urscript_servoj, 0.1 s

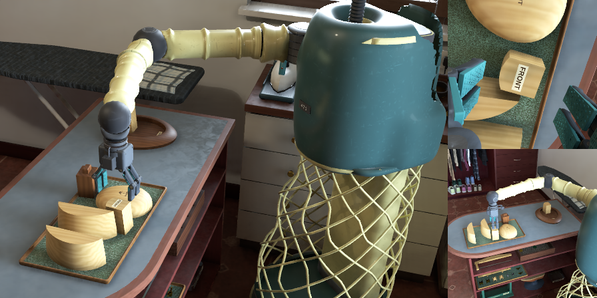R joints 90 24 87 85 90 87 -160, 823 1 942, 0 -1 -100, -66 75 -1, 91. Torso joints 654. Base. Camera 1284 1393 1917, -43 -75 -50, -88 47 5
servoj([1.5695, 0.4174, 1.5174, 1.4861, 1.5688, 1.5257, -2.7908])
rq_move(48)
set_torso([0.654])
set_base([0.000, 0.000, 0.0000])

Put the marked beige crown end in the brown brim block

servoj([1.5619, 0.4192, 1.5118, 1.4866, 1.5628, 1.5165, -2.7917])
set_base([0.000, 0.000, -0.0002])
